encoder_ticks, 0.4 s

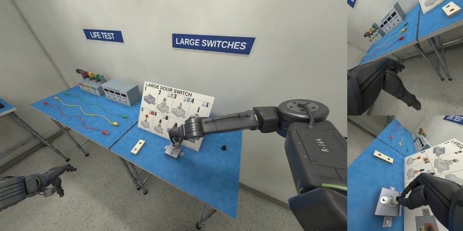R joints 93 43 -111 117 48 -48 63, 502 -87 75, -1 3 -100, 87 50 1, 0, tips 13 29 105, 13 47 105, 5 37 60, -8 34 53, -18 33 48. L joints -11 103 -27 123 32 -27 73, 416 386 36, 0 0 -100, -100 0 0, 81, tips 13 10 103, 18 -89 104, 3 -90 105, -11 -90 102, -24 -88 86. Torso joints 731. Base. Head -10 40. Camera 151 -27 566, 75 -13 -65, -17 -99 -1
3106,2541,783,3384,2598,1499,2767,0,13,29,105,13,47,105,5,37,60,-8,34,53,-18,33,48,1926,3220,1744,3446,2414,1737,2880,81,13,10,103,18,-89,104,3,-90,105,-11,-90,102,-24,-88,86,731,0,0,2048,1935,2503

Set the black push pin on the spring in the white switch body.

3106,2541,783,3384,2598,1499,2766,13,13,16,106,13,62,107,4,38,76,-8,34,53,-18,33,48,1925,3219,1744,3446,2414,1737,2880,81,13,10,103,18,-89,104,3,-89,105,-11,-90,102,-24,-88,86,731,0,0,2048,1934,2503
